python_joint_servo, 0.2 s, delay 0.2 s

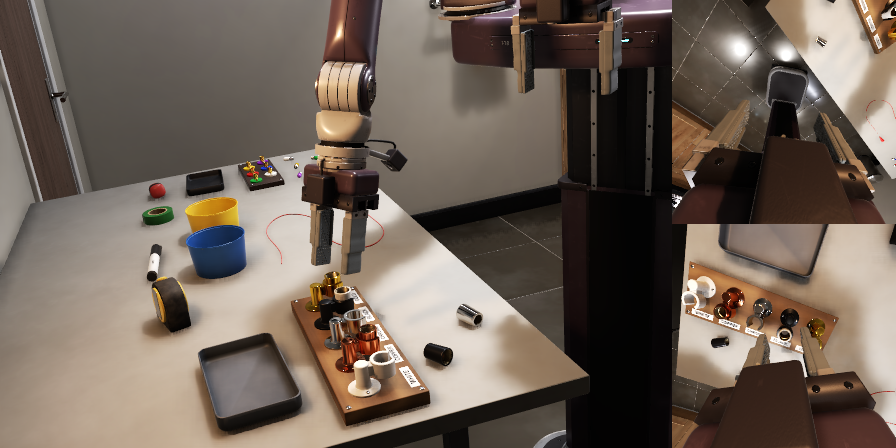R joints -5 46 39 69 -15 12 26, 542 -158 1002, 25 -3 -97, -12 -99 0, 46. L joints -22 16 9 127 0 29 22, 342 78 1197, 0 0 -100, 0 -100 0, 94. Torso joints 934. Camera 1222 435 1394, -71 -61 -35, -61 78 -13
right.servo_j([-0.089, 0.801, 0.687, 1.196, -0.262, 0.212, 0.462])
right.gripper.move(0.046)
left.servo_j([-0.378, 0.271, 0.156, 2.208, -0.002, 0.507, 0.379])
left.gripper.move(0.094)
torso.move(0.934)

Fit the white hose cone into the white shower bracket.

right.servo_j([-0.094, 0.826, 0.690, 1.177, -0.269, 0.200, 0.474])
left.servo_j([-0.377, 0.269, 0.157, 2.211, 0.000, 0.506, 0.377])
